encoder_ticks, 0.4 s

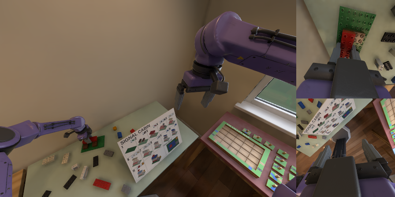R joints 152 50 65 110 -1 -127 101, 377 -195 519, 0 0 -100, 0 -100 0, 94. L joints 104 39 26 73 -40 -50 -55, 545 391 50, 0 0 -100, -99 -17 0, 30. Torso joints 825. Base. Camera 134 -9 770, 75 -8 -65, -11 -99 0
3782,2616,2792,3297,2040,599,3197,94,3226,2492,2340,2883,1591,1474,1417,30,825,0,0,2048

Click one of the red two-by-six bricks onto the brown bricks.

3781,2615,2792,3295,2040,599,3197,94,3210,2487,2345,2868,1593,1477,1409,0,825,0,0,2048
